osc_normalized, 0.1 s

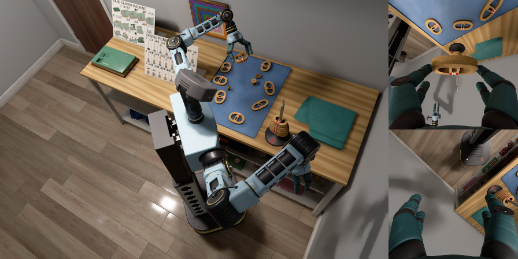R 333 -340 491, 0 0 -100, 0 100 0, 112, tips 19 -66 131, 19 66 131, -19 66 131, -19 -66 131. L 388 408 355, 11 -68 -72, 99 17 0, 77, tips 18 48 131, 19 -45 131, -19 -55 132, -19 54 131. Base. Camera 40 -663 1504, -1 53 -85, 96 -25 -16

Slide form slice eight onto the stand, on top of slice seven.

[0.000, 0.000, 0.000, 0.000, 0.000, 0.000, -1.00, 0.000, 0.000, 0.000, 0.000, 0.000, 0.000, 0.000, 0.000, 0.000, 0.000, 0.000, 0.000, -0.060, -0.111, 0.082, -0.003, 0.004, -0.202, -0.11, 0.000, 0.000, 0.000, 0.000, 0.000, 0.000, 0.000, 0.000, 0.000, 0.000, 0.000, 0.000, 0.000, 0.000, 0.000]
